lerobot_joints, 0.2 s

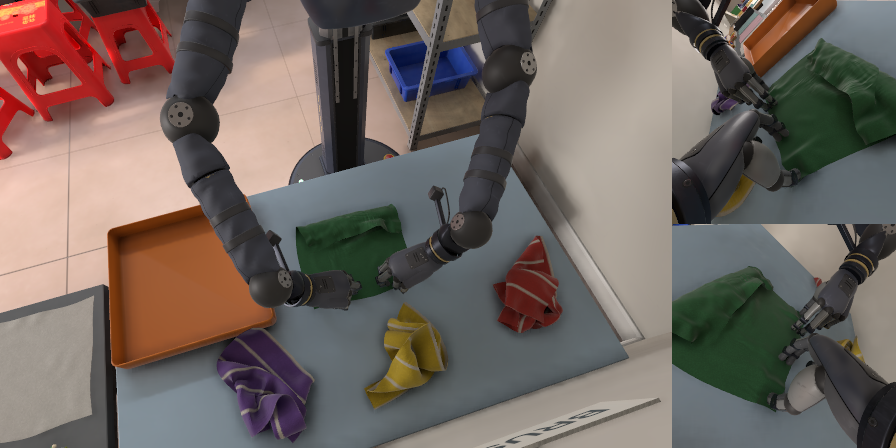R joints 60 33 -84 48 119 -61 -93, 581 -226 18, 0 0 -100, 0 100 0, 54, tips 15 12 125, 24 82 126, 6 82 125, -10 40 66, -22 39 60. L joints 57 -1 -72 36 92 -54 -69, 582 -68 17, 1 -1 -100, -1 100 -1, 54, tips 15 -12 124, 24 -82 126, 6 -81 126, -10 -40 66, -21 -39 60. Torso joints 766. Base. Camera 829 -262 847, -44 10 -89, 28 96 -3
{"right_j1.pos": 60.2, "right_j2.pos": 33.0, "right_j3.pos": -83.9, "right_j4.pos": 47.5, "right_j5.pos": 119.4, "right_j6.pos": -61.4, "right_j7.pos": -93.3, "right_grip.pos": 57, "right_thumb_x.pos": 15.1, "right_thumb_y.pos": 12.2, "right_thumb_z.pos": 124.5, "right_index_x.pos": 23.9, "right_index_y.pos": 81.6, "right_index_z.pos": 125.7, "right_middle_x.pos": 6.4, "right_middle_y.pos": 81.7, "right_middle_z.pos": 125.2, "right_ring_x.pos": -9.7, "right_ring_y.pos": 40.1, "right_ring_z.pos": 66.1, "right_little_x.pos": -21.6, "right_little_y.pos": 39.0, "right_little_z.pos": 59.6, "left_j1.pos": 56.8, "left_j2.pos": -1.0, "left_j3.pos": -71.8, "left_j4.pos": 36.1, "left_j5.pos": 91.7, "left_j6.pos": -54.5, "left_j7.pos": -69.4, "left_grip.pos": 57, "left_thumb_x.pos": 15.2, "left_thumb_y.pos": -12.2, "left_thumb_z.pos": 124.2, "left_index_x.pos": 23.5, "left_index_y.pos": -81.5, "left_index_z.pos": 125.6, "left_middle_x.pos": 6.3, "left_middle_y.pos": -81.4, "left_middle_z.pos": 125.7, "left_ring_x.pos": -10.0, "left_ring_y.pos": -40.4, "left_ring_z.pos": 66.3, "left_little_x.pos": -21.4, "left_little_y.pos": -39.2, "left_little_z.pos": 60.0, "t1.pos": 765.7, "forward.pos": 0.0, "left.pos": 0.0, "turn_left.pos": 0.0}

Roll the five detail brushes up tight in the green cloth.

{"right_j1.pos": 59.8, "right_j2.pos": 32.4, "right_j3.pos": -83.7, "right_j4.pos": 46.3, "right_j5.pos": 119.5, "right_j6.pos": -61.5, "right_j7.pos": -94.1, "right_grip.pos": 57, "right_thumb_x.pos": 15.2, "right_thumb_y.pos": 11.9, "right_thumb_z.pos": 124.5, "right_index_x.pos": 23.8, "right_index_y.pos": 81.8, "right_index_z.pos": 125.7, "right_middle_x.pos": 6.4, "right_middle_y.pos": 81.8, "right_middle_z.pos": 125.1, "right_ring_x.pos": -9.7, "right_ring_y.pos": 40.1, "right_ring_z.pos": 66.2, "right_little_x.pos": -21.4, "right_little_y.pos": 39.0, "right_little_z.pos": 59.7, "left_j1.pos": 56.4, "left_j2.pos": -1.7, "left_j3.pos": -71.5, "left_j4.pos": 34.7, "left_j5.pos": 91.8, "left_j6.pos": -54.2, "left_j7.pos": -70.6, "left_grip.pos": 57, "left_thumb_x.pos": 15.2, "left_thumb_y.pos": -11.6, "left_thumb_z.pos": 125.0, "left_index_x.pos": 23.5, "left_index_y.pos": -81.7, "left_index_z.pos": 125.6, "left_middle_x.pos": 6.2, "left_middle_y.pos": -81.5, "left_middle_z.pos": 125.7, "left_ring_x.pos": -10.1, "left_ring_y.pos": -39.7, "left_ring_z.pos": 65.9, "left_little_x.pos": -21.1, "left_little_y.pos": -39.2, "left_little_z.pos": 60.4, "t1.pos": 765.7, "forward.pos": 0.0, "left.pos": 0.0, "turn_left.pos": 0.0}
